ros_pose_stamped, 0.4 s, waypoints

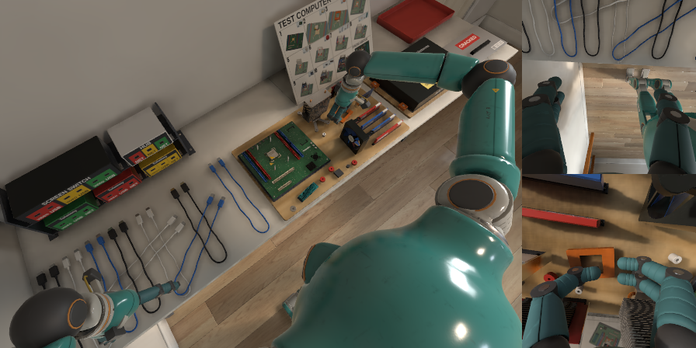R 504 -408 28, 0 0 -100, -20 98 0, 20, tips 0 -19 129, 12 19 131, -12 18 131. L 303 384 218, 0 0 -100, 0 -100 0, 126, tips 0 75 145, 12 -74 147, -12 -74 147. Base. Camera 165 144 795, 38 -21 -90, -58 -81 -5
right_pose: {position: {x: 0.5043, y: -0.4081, z: 0.0277}, orientation: {x: -0.101, y: 0.995, z: -0.001, w: 0.002}}
right_gripper: {position: 0.0204}
right_thumb: {thumb_x: 0.0000, thumb_y: -0.0191, thumb_z: 0.1293}
right_index: {index_x: 0.0115, index_y: 0.0185, index_z: 0.1307}
right_middle: {middle_x: -0.0115, middle_y: 0.0183, middle_z: 0.1307}
left_pose: {position: {x: 0.3031, y: 0.3844, z: 0.2176}, orientation: {x: 1.000, y: 0.000, z: 0.000, w: 0.000}}
left_gripper: {position: 0.1261}
left_thumb: {thumb_x: 0.0000, thumb_y: 0.0751, thumb_z: 0.1454}
left_index: {index_x: 0.0115, index_y: -0.0741, index_z: 0.1465}
left_middle: {middle_x: -0.0115, middle_y: -0.0741, middle_z: 0.1465}
base: {forward: 0.0000, left: 0.0000, turn_left: 0.000}

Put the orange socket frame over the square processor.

right_pose: {position: {x: 0.5045, y: -0.4083, z: 0.0132}, orientation: {x: -0.101, y: 0.995, z: -0.002, w: 0.003}}
right_gripper: {position: 0.0202}
right_thumb: {thumb_x: 0.0000, thumb_y: -0.0190, thumb_z: 0.1293}
right_index: {index_x: 0.0115, index_y: 0.0189, index_z: 0.1310}
right_middle: {middle_x: -0.0115, middle_y: 0.0183, middle_z: 0.1309}
left_pose: {position: {x: 0.3031, y: 0.3844, z: 0.2178}, orientation: {x: 1.000, y: 0.000, z: 0.000, w: 0.000}}
base: {forward: 0.0000, left: -0.0002, turn_left: 0.000}
